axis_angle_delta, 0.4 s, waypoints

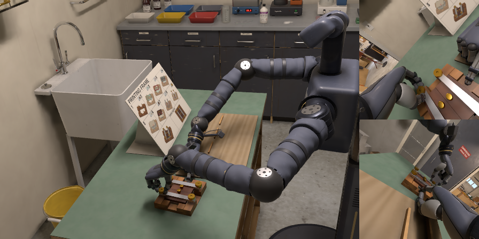R 513 243 -4, 0 35 -94, 1 94 35, 0, tips 33 78 94, 29 110 121, 5 40 64, -10 37 59, -22 38 54. L 558 409 55, 1 0 -100, -97 23 -1, 15, tips 15 -32 124, 23 -62 125, 6 -62 124, -10 -40 63, -21 -39 57. Base. Camera 15 1370 966, 37 -79 -50, -92 -38 -8

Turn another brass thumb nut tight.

right position: 0.0 -0.2 -1.6; rotation: -0.99 -0.12 0.05 3.2; thumb: 0.0 0.0 0.0; index: -0.3 -2.7 0.6; middle: 0.0 0.0 0.0; ring: 0.0 0.0 0.0; little: 0.0 0.0 0.0
left position: 0.3 0.2 -0.2; rotation: 0.01 0.01 -1.00 32.2; gripper: 0.0; thumb: 0.3 -3.4 -1.5; index: -0.2 1.9 -0.7; middle: 0.0 1.4 -0.6; ring: 0.0 0.0 -0.5; little: 0.0 -0.1 -0.4
base: 0.0 0.0 0.0
